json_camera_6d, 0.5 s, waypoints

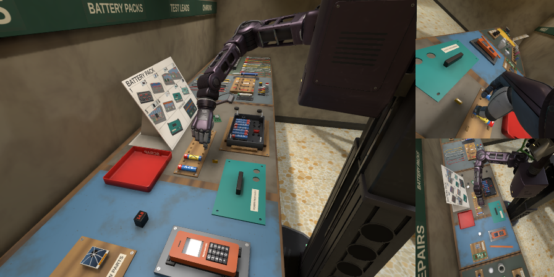R -3 17 685, 2 84 55, -24 54 -81, 11, tips 13 23 104, 13 55 105, 5 37 62, -8 34 55, -18 33 49. Base. Camera 1266, -1 -84 -54
{"arm": {"position": [-0.003, 0.017, 0.685], "rotation": [0.970, 0.116, -0.214, -0.243, 0.538, -0.807], "gripper": 0.011, "thumb": [0.013, 0.023, 0.104], "index": [0.013, 0.055, 0.105], "middle": [0.005, 0.037, 0.062], "ring": [-0.008, 0.034, 0.055], "little": [-0.018, 0.033, 0.049]}, "base": [0.000, 0.000, 0.000]}

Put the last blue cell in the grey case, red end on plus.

{"arm": {"position": [-0.056, 0.076, 0.658], "rotation": [0.969, 0.122, -0.213, -0.245, 0.535, -0.809], "gripper": 0.011, "thumb": [0.013, 0.023, 0.104], "index": [0.012, 0.055, 0.105], "middle": [0.005, 0.037, 0.062], "ring": [-0.008, 0.034, 0.056], "little": [-0.018, 0.034, 0.049]}, "base": [0.000, 0.000, 0.000]}
